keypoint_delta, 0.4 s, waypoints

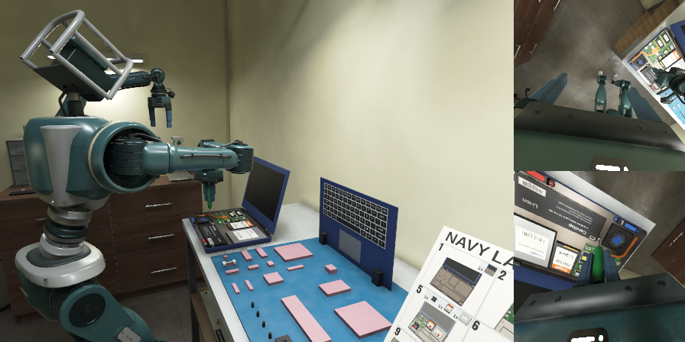R -194 370 1174, 0 100 1, -87 -1 49, 17. L -430 84 1362, 0 100 0, 79 0 -62, 110. Base. Camera 490, 0 21 98, 100 1 0

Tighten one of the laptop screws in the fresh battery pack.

R500504501489500520512501479 L500500500 B500500500
